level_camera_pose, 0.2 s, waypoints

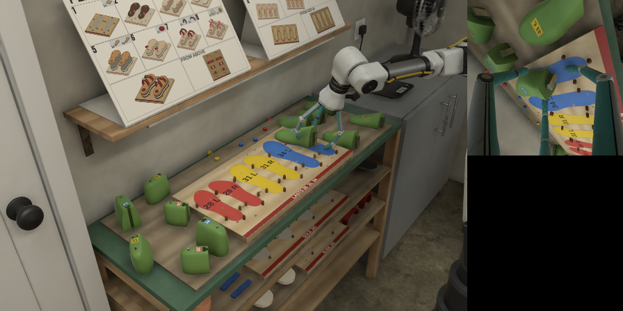R 223 722 1267, -29 92 25, -22 19 -96, 88, tips 0 -48 200, 49 28 200, -41 24 200. Base. Camera 785, -3 53 85, 100 5 0
R556680567471592525478519404088t500500500i500500500m500500500 B500500500

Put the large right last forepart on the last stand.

R560672564471592525478519404092t500502500i506503500m502499500
